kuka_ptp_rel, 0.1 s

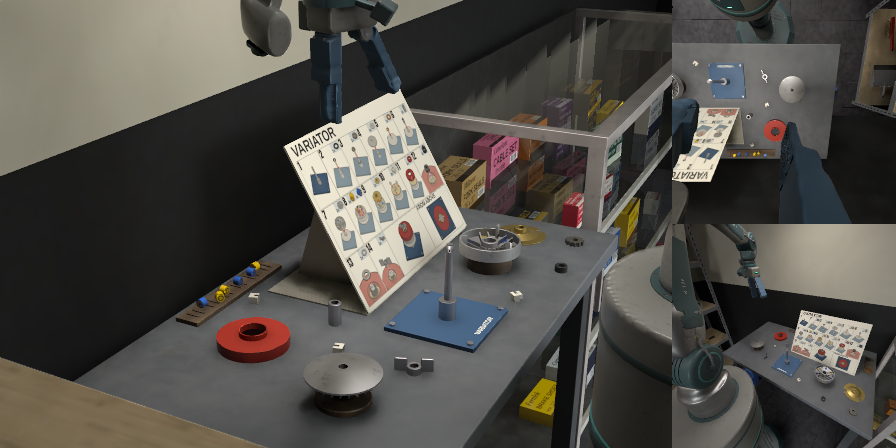R joints -38 13 97 0 70 38, 421 307 398, 0 0 -100, 0 100 0, 90. Torso joints 247. Base. Camera -420 1112 719, 67 -64 -38, -70 -72 -1

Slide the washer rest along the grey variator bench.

PTP_REL {A1 0.00, A2 -0.02, A3 -0.08, A4 0.00, A5 0.10, A6 0.00}
SET_torso({t1 -6.8})
